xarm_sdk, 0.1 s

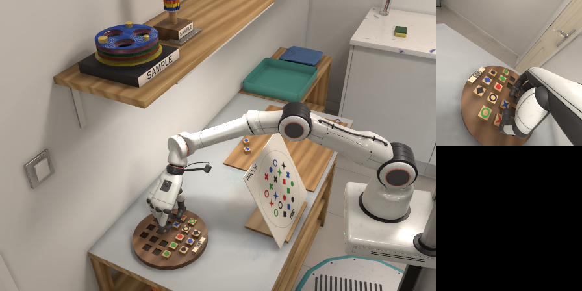R 783 151 799, -5 3 -100, 29 96 1, 22, tips 24 35 156, 24 94 157, 9 61 101, -14 58 89, -31 56 81. Base. Camera 368 1173 1971, 18 -78 -60, -98 -22 -2
arm.set_servo_cartesian([783.1, 150.9, 799.0, 179.3, -3.1, 163.3])
arm.set_gripper_position(135)
arm.move_thumb(24.1, 34.6, 155.8)
arm.move_index(24.3, 93.6, 157.1)
arm.move_middle(9.0, 61.4, 101.0)
arm.move_ring(-13.6, 57.8, 88.6)
arm.move_little(-30.7, 56.1, 80.8)
base.move(0.0, 0.0, 0.0)

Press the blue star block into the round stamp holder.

arm.set_servo_cartesian([784.8, 162.9, 802.6, 179.5, -1.6, 163.8])
arm.set_gripper_position(180)
arm.move_thumb(23.5, 31.7, 154.9)
arm.move_index(23.5, 100.7, 156.8)
arm.move_middle(9.0, 61.5, 104.3)
arm.move_ring(-13.7, 57.0, 92.5)
arm.move_little(-30.6, 56.0, 83.4)
base.move(0.0, 0.1, 0.0)
